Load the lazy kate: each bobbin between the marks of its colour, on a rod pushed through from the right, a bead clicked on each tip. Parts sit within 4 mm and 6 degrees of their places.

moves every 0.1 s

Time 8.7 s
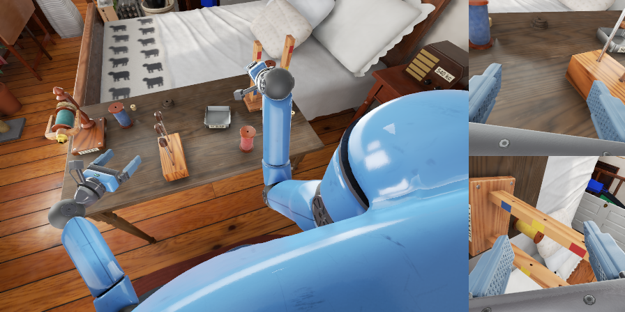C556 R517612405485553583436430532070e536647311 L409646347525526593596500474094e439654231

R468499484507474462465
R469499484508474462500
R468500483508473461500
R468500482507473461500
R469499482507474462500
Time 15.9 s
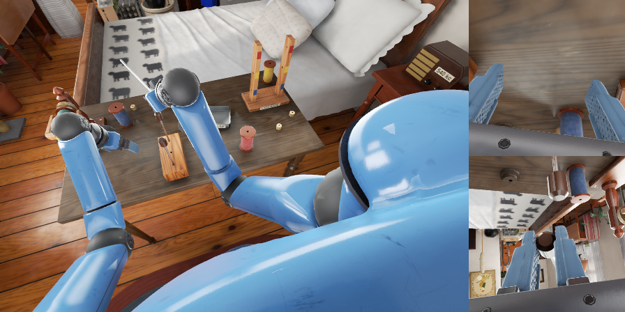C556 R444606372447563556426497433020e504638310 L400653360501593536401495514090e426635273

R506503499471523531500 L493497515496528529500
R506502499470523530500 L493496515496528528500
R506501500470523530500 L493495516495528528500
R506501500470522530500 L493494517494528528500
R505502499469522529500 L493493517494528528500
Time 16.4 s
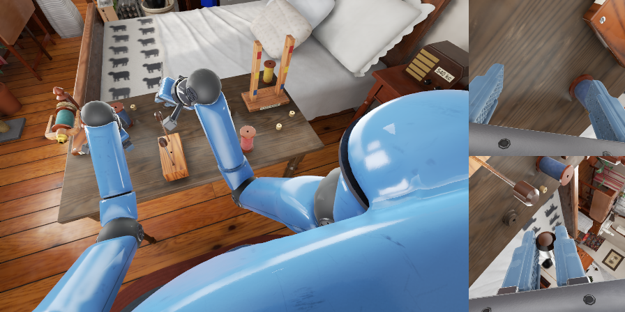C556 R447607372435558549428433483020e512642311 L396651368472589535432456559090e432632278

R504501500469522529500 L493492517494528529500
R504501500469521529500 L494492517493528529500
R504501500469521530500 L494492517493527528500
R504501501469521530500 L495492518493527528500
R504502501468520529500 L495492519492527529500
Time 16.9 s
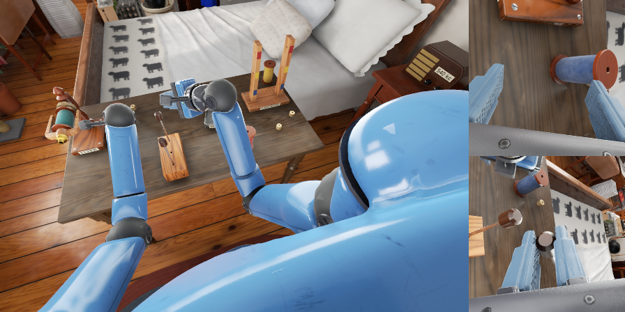C556 R449607372423544547489419558020e520647305 L393645379447570548508448585090e437634278

R504502502468520529500 L496493520492527529500
R505502502468520529500 L497494520492526529500
R505502503468519530500 L498495519492526530500
R505502503469518529500 L499495519492525530500
R505502502474514524500 L499497515493520524500
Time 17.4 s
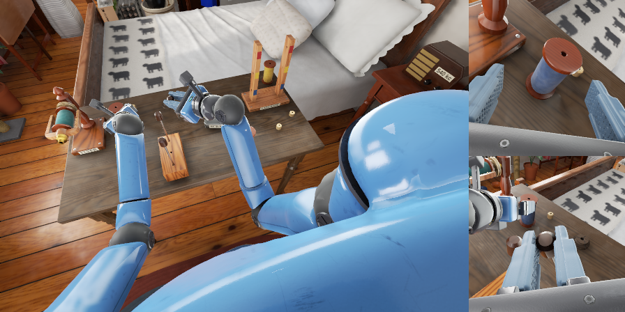C556 R452608374420529553548477585020e527651297 L391641391443547567570485570090e438636275

R504502502482510517500 L500498511495514517500
R502502501491506509500 L500499506498507509500
R500501500497502503500 L500500501500502503500
hold
hold
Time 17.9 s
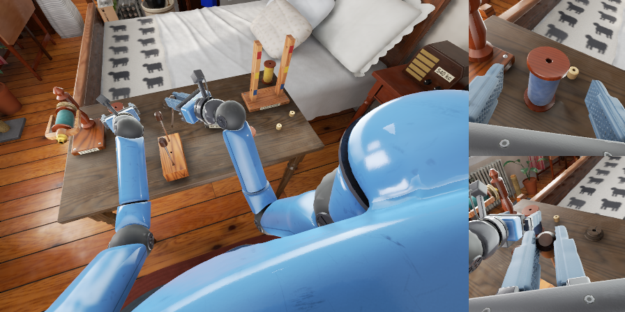C556 R453608374421526556558501582020e528652295 L391640393445540573580500561090e438636274

L495511508
L490521516
L487525518
L487525517
L488523515
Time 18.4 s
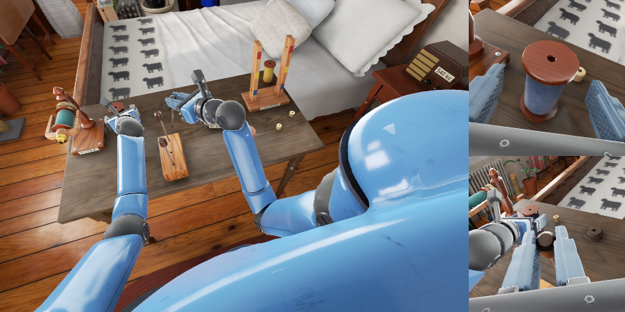C556 R453608374421526556558500582020e528652294 L386650401444541573579500561090e435631280

L490520513
L492516510
L495511507
L497506503
L499502501
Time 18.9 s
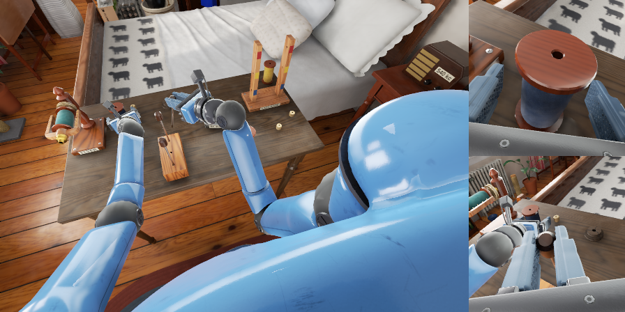C556 R453608374421526556558500582020e528652295 L382657406445540573579500561090e433625286

hold
L500500500500500500460
L500501500500500500460
L500501500500500500460
hold
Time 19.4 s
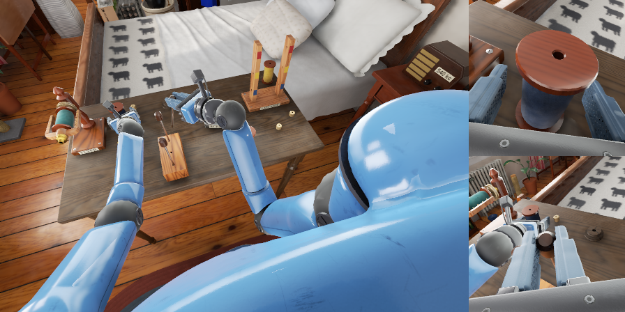C556 R453608374421526556558500582020e528652295 L382657406445541573580500561083e433625286

L500501500500500500460
L500501500500500500460
L500501500500500500460
L500501500500500500460
L500501500500500500490
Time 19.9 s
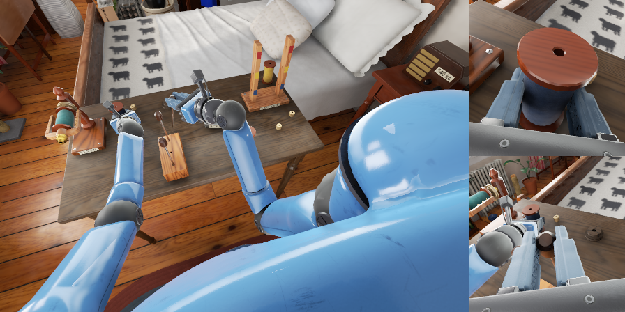C556 R453608374421526556558500582020e528652295 L382657406445541573580500561045e432625286

L500501500500500500490
L500501500500500500490
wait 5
R502499501501499500500 L500492500
R504497502503498500500 L500482499500500499500
R506494503504496500500 L501468495502499497500
R508492502504495500500 L501457489504498494500
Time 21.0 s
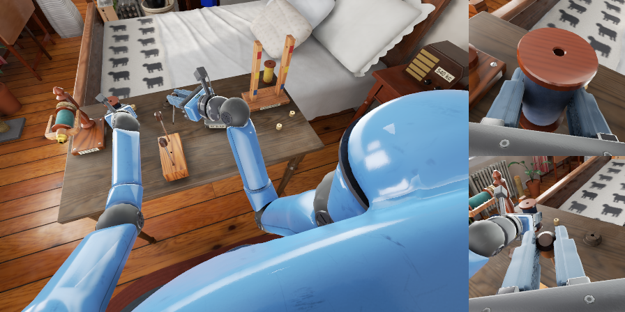C556 R455606375419523553554497584020e529651296 L382647404445541573579496561045e433626284

R510491501503494500500 L501450481507497489500
R511490500502494500500 L501447472510497485500
R511490499501495500500 L501448465512497482500
R512490498501495500500 L499451461512497481500
R512489497500494500500 L496455458512496480500
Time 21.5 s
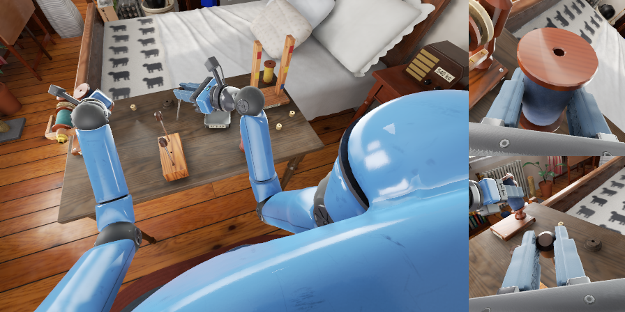C556 R461600375413522545545494589020e530650301 L382618387455542578568460561045e431634276

R512489496499494500500 L493458455513496479500
R512490496499495499500 L487463451513496479500
R512491497499495499500 L482470448512496480500
R512491496499495500500 L478475447511495480500
R512490496499495500500 L476479446510494480500
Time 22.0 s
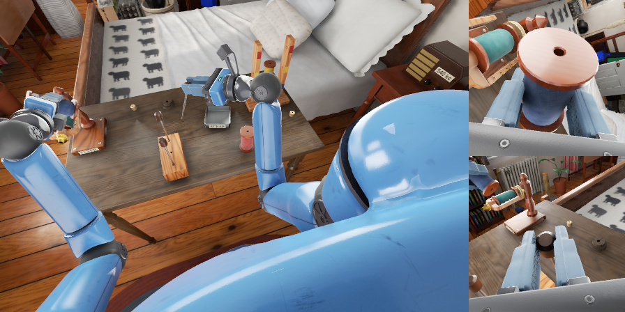C556 R468594373409523535535496593020e532648308 L374600359464540584541425552045e422638266

R512490496499495500500 L474482444510494481500
R512491495499495500500 L474485443510493482500
R512491494499496500500 L474487443510493482500
R511490494499496500500 L475488442509493482500
R511490493499497499500 L477489441509492482500
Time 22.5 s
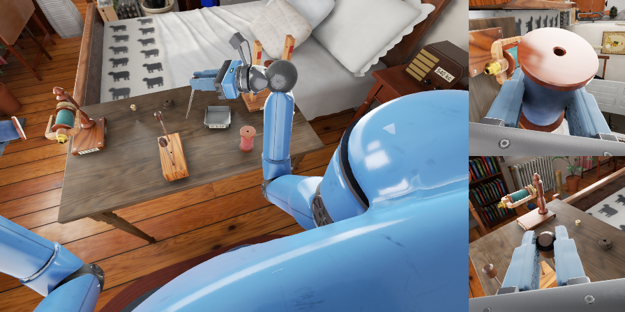C556 R474588370407524527527498596020e535645315 L360592327466536587506409540045e411641253

R510491492499498499500 L479489440509491482500
R510491490499499500500 L483489438509491483500
R509491489498499500500 L488489439509491485500
R507493491 L494491450508492488500
R504496494499501500500 L498495465505493492500
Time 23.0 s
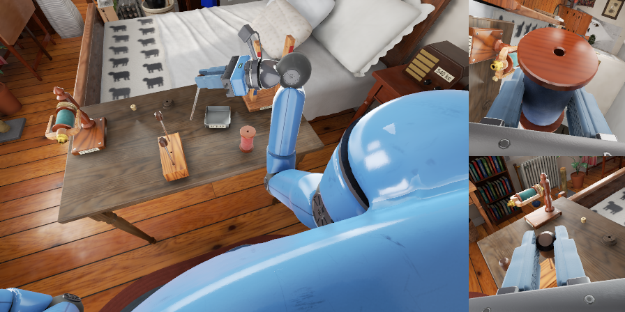C556 R479583365407526525526500597020e537643320 L354586297462531587477406524045e404642237

R502499497 L499498482502496495500
R501501500500500500500
hold
L499501500
hold
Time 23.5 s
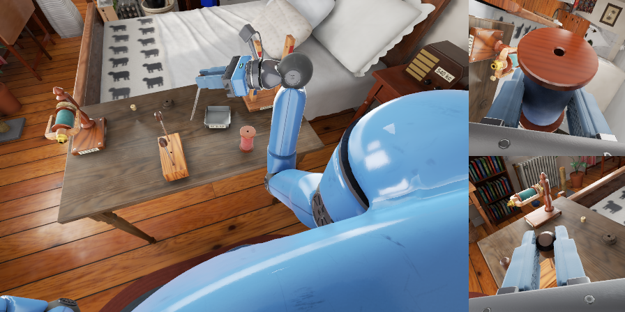C556 R479583365407526526526500596020e537642319 L354585294461532586473406523045e403642235

B501496498
B502490495
B503482491
B505475486
L504500502500499501500 B507469482
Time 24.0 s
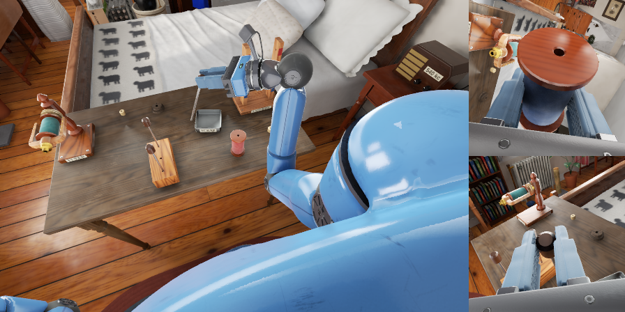C556 R479583365407526526527500596020e536642319 L354585295461532586473406522045e402642233

L503500502 B508463480
B508457477
B509451474
B509446471
B510442469
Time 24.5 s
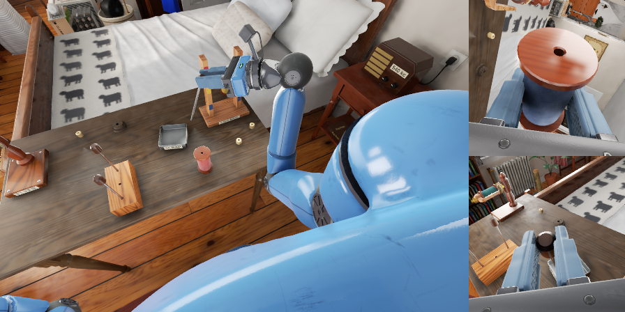C556 R479583365407526526527500596020e534642318 L354586295461532586474406522045e402642232

B511439466
B512436465
B512434464
B512432463
B512431462
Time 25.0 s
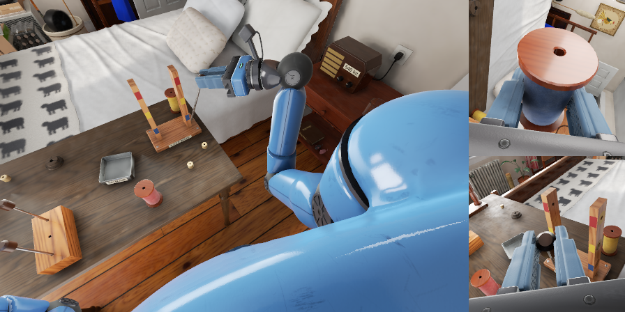C556 R479583365407526526526500596020e533642317 L354586295460532586474406522045e401642231

B512431462
B511432463
B511434464
B511436465
B510439466
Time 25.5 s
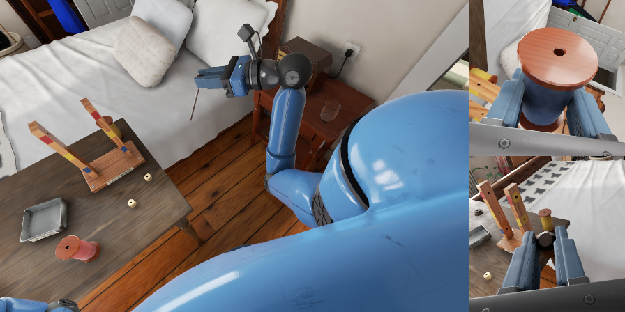C557 R478584363407526525527501596020e534642315 L353585293460532586474406523045e401642230

B510442468
B510447471
R498499496 B509452474
B509457477
B508463480
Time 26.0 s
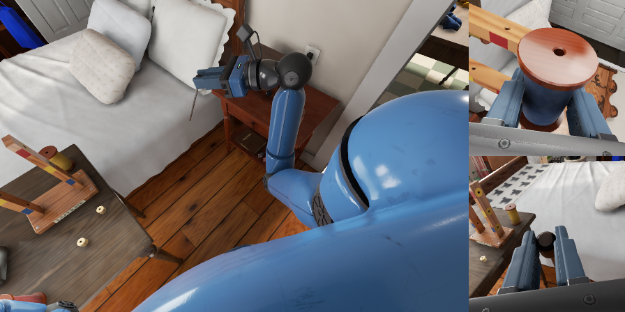C557 R478583362407526526526500596020e534642316 L352585292460532586474406522045e401642230

B507469483
B505476487
L500499496501501500500 B503483492
B501490496
L503498496
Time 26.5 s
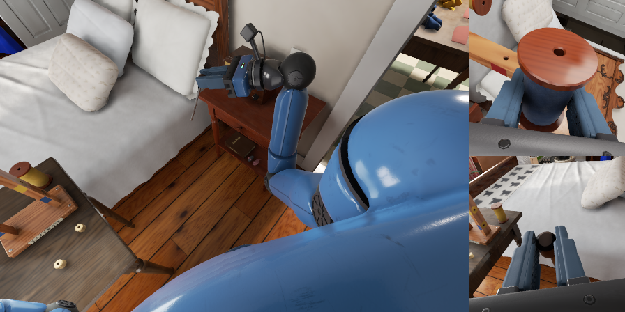C557 R480583362407526525526500596020e539642316 L355585292461532586474406522045e404641230

hold
hold
hold
hold
hold
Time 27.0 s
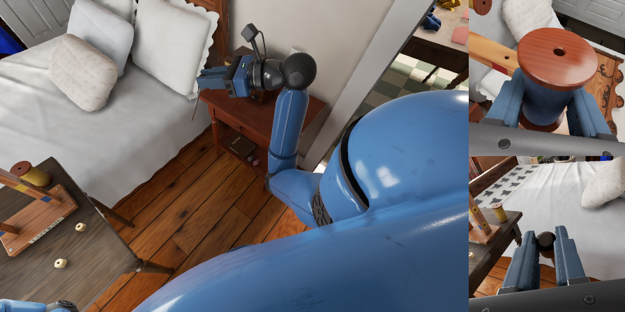C557 R481583362407526526527500596020e539642317 L355585292461531587474406522045e404641231

hold
hold
hold
hold
R493504500507495499500 L499502500500502499500
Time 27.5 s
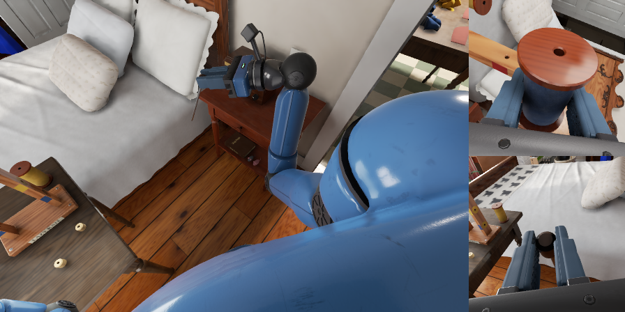C557 R481583362407526526527500596020e539642317 L355585292461531587474406522045e404641231

R485508501516490499500 L497503502500504499500
R476512501525485499500 L498506504501507498500
R469516501533482498500 L501508504501509497500
R467520499536480498500 L506512501501509498500
R467521497537480499500 L511516498501508498500
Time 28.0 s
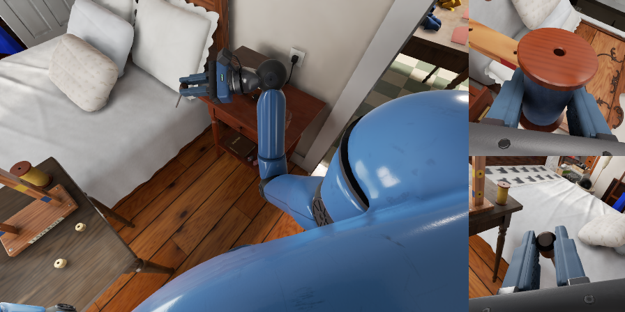C557 R465591363402521506494446584020e535644312 L357590294475532592474407525045e405642229

R467522496538481500500 L513519497501505499500
R467523495539481500500 L510520496501503499500
R467524495540481501500 L507521496
R467524494540480501500 L504522496
R467526494541480501500 L502522496
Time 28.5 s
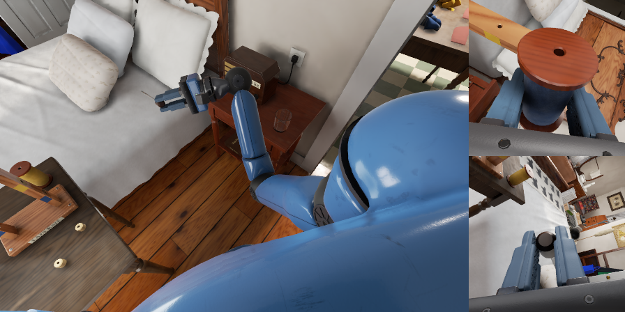C557 R446605361404523485474405518020e527643312 L361601293480531593473407525045e416648225

R467527494541480502500 L501522496500499501500
R467527494540480503500 L501523496500498501500
R468527494540480503500 L501523495500497500500
R469528495541479503500 L500522495500497500500
R469528495541479503500 L499522496500498501500
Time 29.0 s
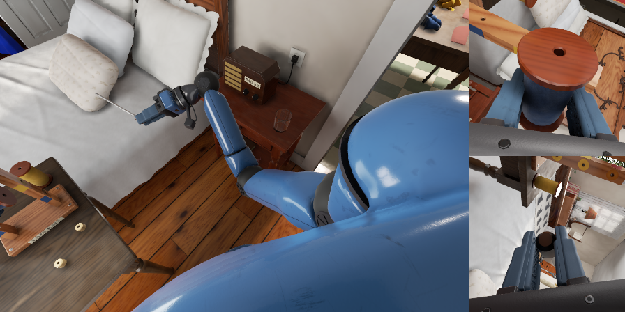C557 R427620359412536470489422439020e517638315 L361613292475531592473407525045e429652222

R469528495540479503500 L499523496500498501500
R469528496540478503500 L500523496500497500500
R470528497539478503500 L500522496500497500500
R471527497539478504500 L499522497500498501500
R471526497539477504500 L499523497500498501500
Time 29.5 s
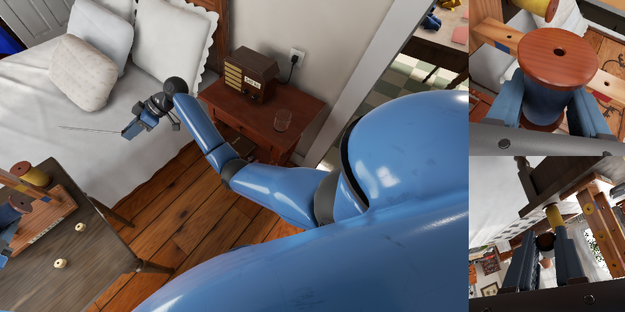C557 R410636358423555468528485405020e505632317 L360626291471531591474406524045e440654219

R470526497539477503500 L499523496499497501500
R470525495539477503500 L498523497499497501500
R470523494538477503500 L498522498500497500500
R471518492532481503500 L497522498500497500500
R474514489525485502500 L495522499500497501500
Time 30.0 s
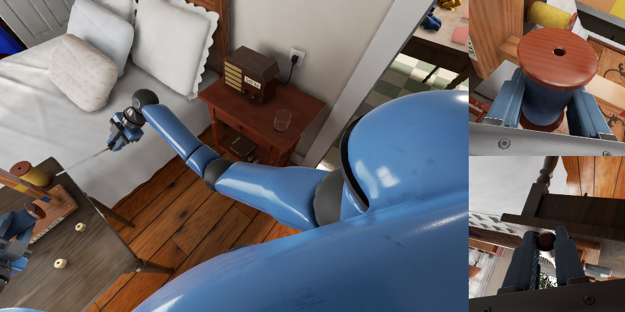C557 R393648355431570480562543435020e494626314 L359638290466532588473406523045e449654217

R480508487515491502500 L493522501500497501500
R485503486507496501500 L492520502500497501500
R491501487 L493516502499497501500
R494499490 L495511501
R497499494 L498506500
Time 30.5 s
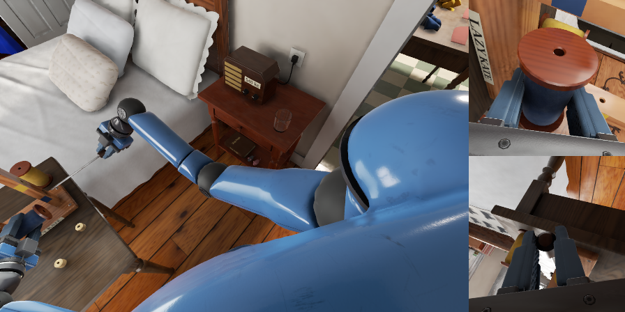C557 R387650350432571483566550443020e490626311 L355647292461532587474406523045e451654216

hold
R501500499
hold
hold
hold
R501499497 L500500498
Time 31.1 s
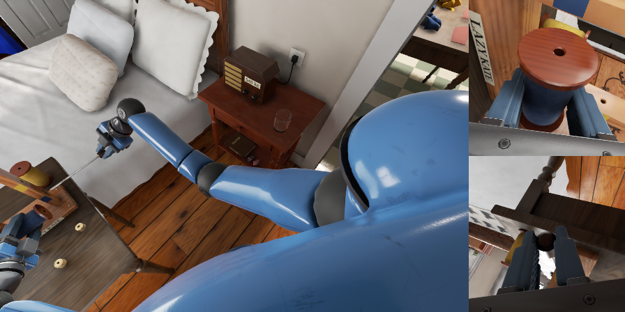C557 R387650350432571483566550443020e490626311 L355647292461532587474406523045e451654216

L500499497
hold
hold
hold
R499500497 L492503506
R498500496 L484504512501500501500
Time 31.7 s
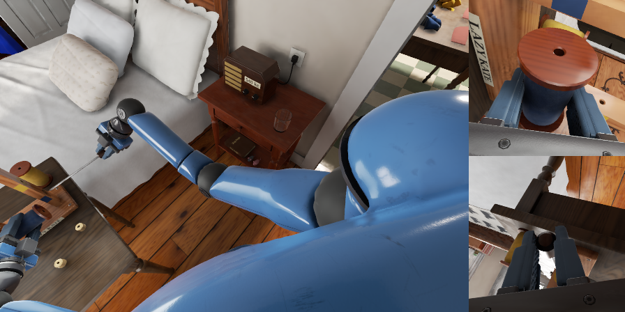C557 R386650349432571483566550443020e490626310 L354647293461532587474406523045e449654217

R497500496 L481505514
R497500495 L481505514
R498500495 L482504514
R498500495 L483504513
R498500495 L490503507
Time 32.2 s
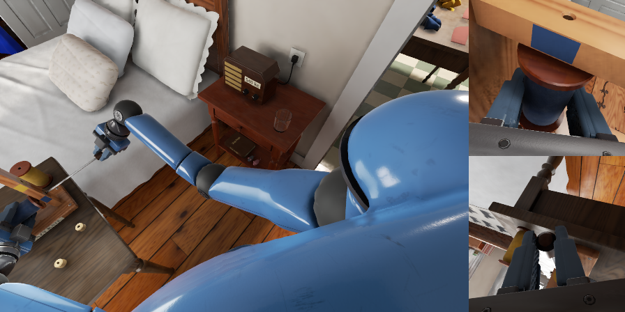C557 R385650347432571483566550443020e489626309 L344649301461531587475406522045e439654221

R497499495 L497501501
R497499494
R497499494
hold
hold
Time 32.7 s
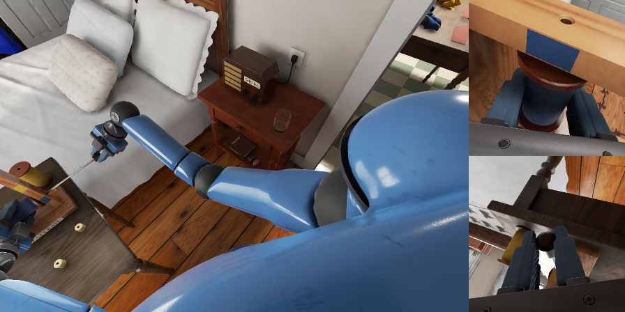C557 R384649346432571483566550443020e488625309 L343650302461531587475406522045e438654221

hold
hold
R498500496500500501500
L499501497
hold
hold
R498500495
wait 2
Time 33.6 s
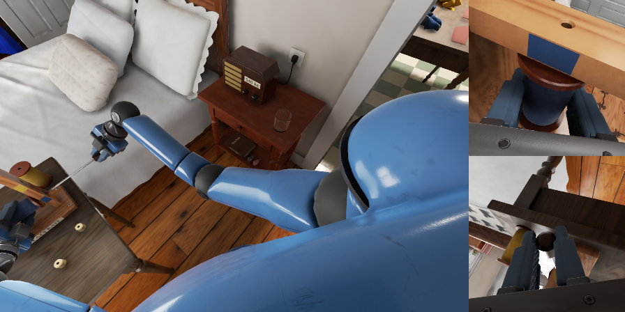C557 R384650346432571483566550444020e488625309 L343650302461531587475406522045e438654221

R495500491 L500500498
R492500488
R490500486
R488500484 L500500499
R484500479 L501500500
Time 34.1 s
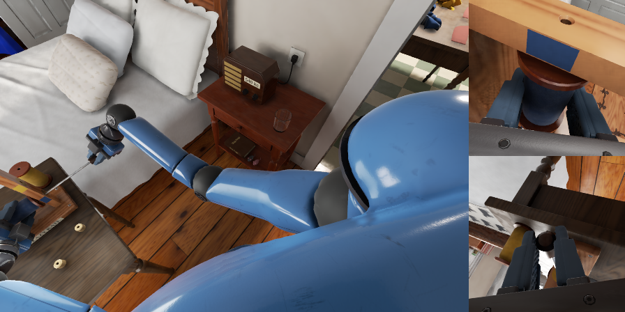C557 R381649343432571483566550444020e487625307 L343649302461531587475406522045e438654221

R479500473 L502501501
R477500470
R477500470
R477500470
R478500471
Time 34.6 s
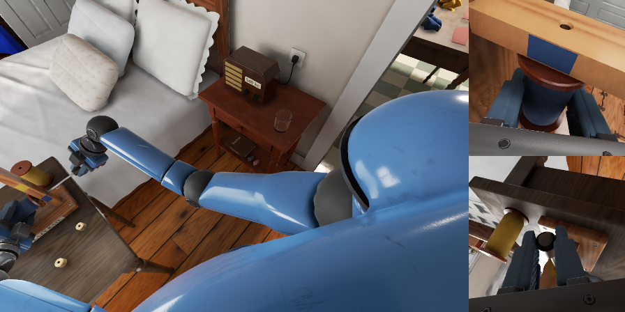C556 R371650332432571484566550444020e482623303 L343650302460531586475406522045e439654221

R482500475
R485499479
R487499482
R489499484
R489499485
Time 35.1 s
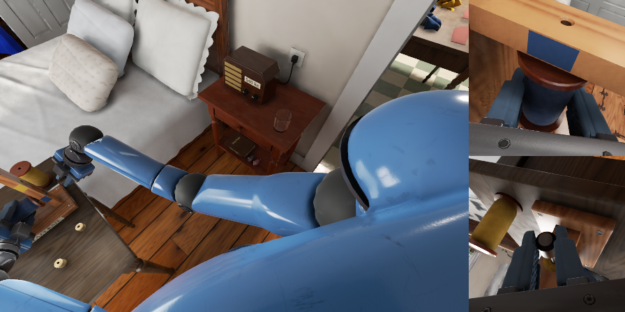C557 R364650323432571484566550444020e478620299 L343650302460531586475406522045e439654221

R489499485
R488499483
R485500480
R486499481
R488499484
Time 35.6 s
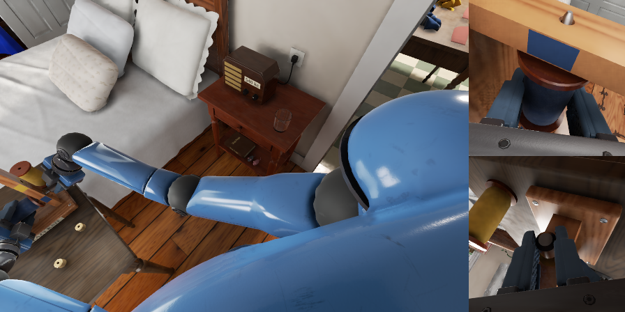C557 R359650318432572484566550443020e474617297 L343650302460531586475406522045e438654221

R491499487
R492499489
L501500500
R494499491 L498500497
hold
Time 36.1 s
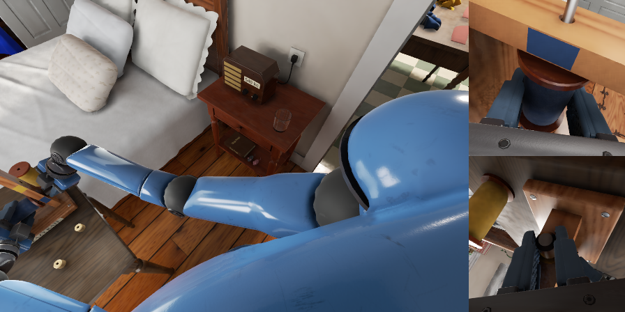C557 R357650315432572484566550443020e473616295 L343649302460531586474406522045e438654221

L498500497
hold
hold
L498501497501500500519
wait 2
L498501496
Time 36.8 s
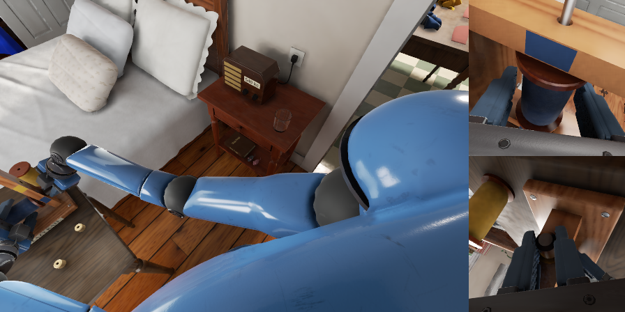C557 R357650315432572485566550443020e472616295 L342649301461531587475406522064e437654221

hold
hold
R496500493499499501518
R499500496500500500500
R500500498
R501500498
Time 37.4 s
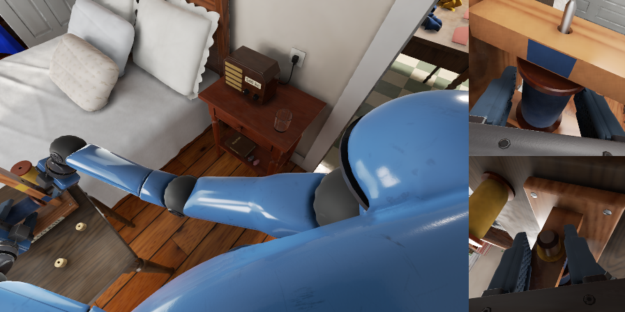C557 R358649316432572485566550443038e473616296 L343650302461531587474406522064e438654221

hold
hold
hold
hold
hold
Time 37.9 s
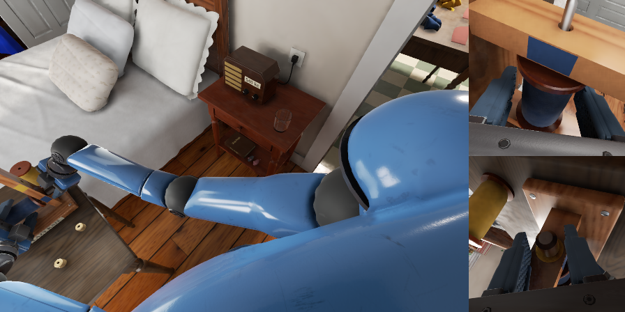C557 R358649316432572484566550443038e474617296 L343650301461531587474406522064e438654221

hold
hold
L501500500
hold
hold
hold
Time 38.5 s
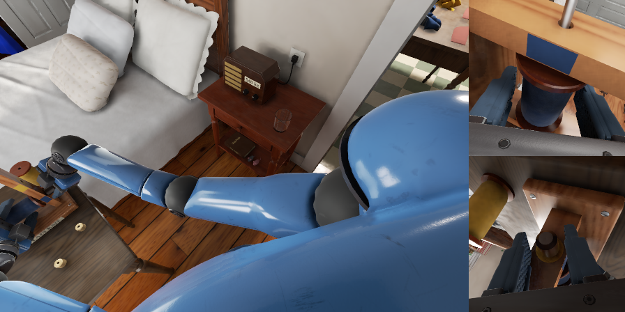C557 R358649316432572484566550443038e474617296 L343649302461531587475406522064e438654221

R507496502 L503498493
R515491507499500500500 L507496485
R525487513495503500500 L510492477
R533485517489507499500 L513489472500500500526
R538489521478514498500 L516485469499500500500
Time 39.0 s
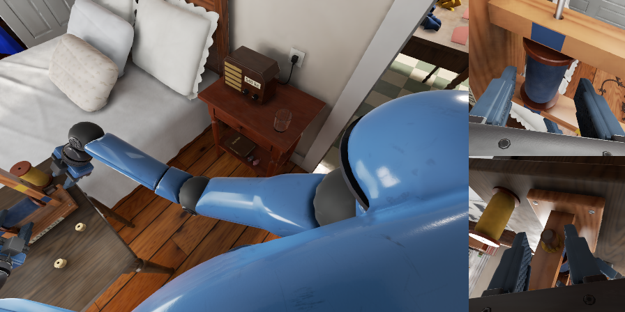C557 R370643323431570481561541432038e480623299 L348645291461531587474406522066e443654219

R539495524467521498500 L517479470497500501500
R535501524462524497500 L513467481493500501500
R531505522461524497500 L508456495489500502500
R528507521461524497500 L497454511488499503500
R526509521461524497500 L487457523487497503500
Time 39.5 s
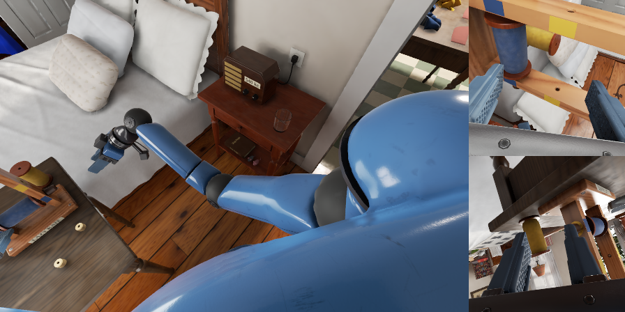C557 R388645336422554469521476405038e495633306 L351624288458544579478410538090e436653221

R525509521461523497500 L481459530487496502500
R525509522461523497500 L478462533488496502500
R526509523461523497500 L477465534487496503500
R526510522461522497500 L476467534486496504500
R526510523460522497500 L472470535485495504500
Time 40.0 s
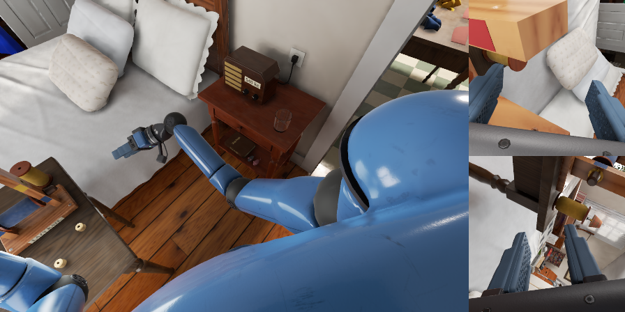C557 R403650349411535472484416448038e509640306 L338604308449560562479422558090e406639244

R525510524460522498500 L469476536484495504500
R525511524461522498500 L467485537481495504500
R526512525461522498500 L467494537477494505500
R527512526460522499500 L473507537475493506500
R527513526460521499500 L483520535475493506500
